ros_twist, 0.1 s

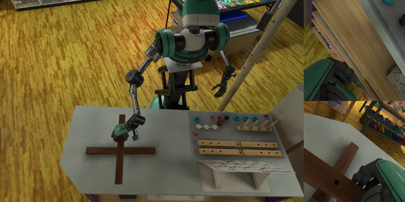R 486 -609 935, 6 -2 -100, -21 -98 0, 33, tips 15 22 124, 21 70 126, 4 70 125, -12 70 121, -28 68 109. L 238 215 860, 12 -90 -41, -58 -40 71, 56, tips 15 -11 124, 21 -82 125, 4 -83 125, -12 -82 121, -28 -85 109. Base. Camera 1022 -663 2077, -55 23 -80, 29 95 8

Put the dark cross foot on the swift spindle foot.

right_twist: {linear: {x: 0.003, y: -0.005, z: -0.036}, angular: {x: 0.00, y: 0.00, z: 0.00}}
right_gripper: {position: 0.018}
right_thumb: {thumb_x: 0.000, thumb_y: 0.000, thumb_z: 0.000}
right_index: {index_x: 0.000, index_y: 0.000, index_z: 0.000}
right_middle: {middle_x: 0.000, middle_y: 0.000, middle_z: 0.000}
right_ring: {ring_x: 0.000, ring_y: 0.000, ring_z: 0.000}
right_little: {little_x: 0.000, little_y: 0.000, little_z: 0.000}
left_twist: {linear: {x: 0.000, y: 0.000, z: 0.000}, angular: {x: 0.00, y: 0.00, z: 0.00}}
left_gripper: {position: 0.056}
left_thumb: {thumb_x: 0.000, thumb_y: 0.000, thumb_z: 0.000}
left_index: {index_x: 0.000, index_y: 0.000, index_z: 0.000}
left_middle: {middle_x: 0.000, middle_y: 0.000, middle_z: 0.000}
left_ring: {ring_x: 0.000, ring_y: 0.000, ring_z: 0.000}
left_little: {little_x: 0.000, little_y: 0.000, little_z: 0.000}
cmd_vel: {linear: {x: 0.000, y: 0.000}, angular: {z: 0.00}}
